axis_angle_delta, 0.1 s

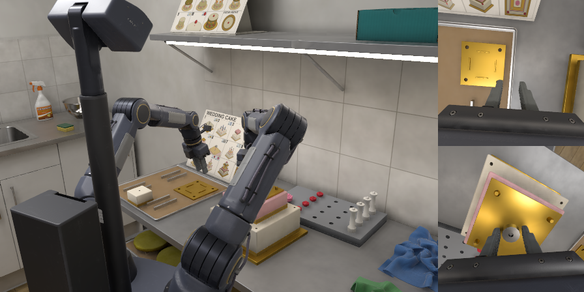R 527 -98 185, 0 0 -100, -22 98 0, 40. L 666 197 141, 24 -8 -97, -33 -94 0, 30. Base. Camera -573 -590 749, 82 47 -33, 48 -87 -3

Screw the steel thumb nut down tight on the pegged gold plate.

right position: 0.0 0.1 0.0; rotation: -0.09 0.29 0.95 0.1; gripper: 0.0
left position: 0.0 0.0 0.0
base: 0.0 0.0 0.0
